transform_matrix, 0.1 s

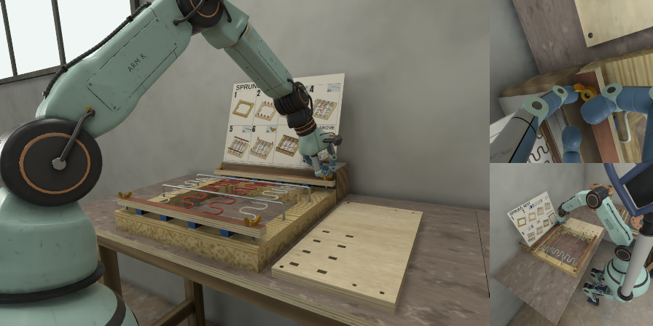R 628 -184 82, 43 -26 -86, -51 72 -47, 9, tips 0 0 146, 17 10 109, -16 9 108. Base. Camera -234 -480 283, 81 56 -18, 56 -83 -4
matrix: -0.747 -0.509 0.429 0.628 -0.642 0.719 -0.265 -0.184 -0.174 -0.473 -0.864 0.082; gripper: 0.009; thumb: 0.000 0.000 0.146; index: 0.017 0.010 0.109; middle: -0.016 0.009 0.108
base: 0.000 0.000 0.000

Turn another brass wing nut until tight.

matrix: -0.745 -0.510 0.429 0.625 -0.644 0.719 -0.264 -0.189 -0.174 -0.473 -0.864 0.082; thumb: 0.000 0.001 0.146; index: 0.017 0.010 0.108
